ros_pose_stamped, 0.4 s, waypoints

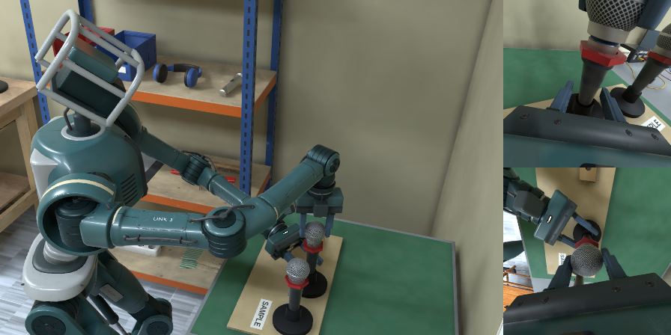R 586 -124 191, 0 1 -100, 100 -5 0, 53. L 586 -124 78, 58 -78 -24, -80 -60 0, 50. Base. Camera 300 -1162 1016, 10 85 -52, 99 -10 3
right_pose: {position: {x: 0.5860, y: -0.1242, z: 0.1907}, orientation: {x: -0.726, y: -0.688, z: -0.003, w: 0.002}}
right_gripper: {position: 0.0525}
left_pose: {position: {x: 0.5863, y: -0.1237, z: 0.0781}, orientation: {x: 0.704, y: -0.352, z: 0.551, w: 0.276}}
left_gripper: {position: 0.0502}
base: {forward: 0.0000, left: 0.0000, turn_left: 0.000}

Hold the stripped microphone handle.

right_pose: {position: {x: 0.5861, y: -0.1242, z: 0.1830}, orientation: {x: -0.820, y: -0.572, z: -0.003, w: 0.001}}
right_gripper: {position: 0.0410}
left_pose: {position: {x: 0.5889, y: -0.1277, z: 0.0760}, orientation: {x: 0.706, y: -0.349, z: 0.552, w: 0.273}}
base: {forward: 0.0002, left: 0.0005, turn_left: 0.000}
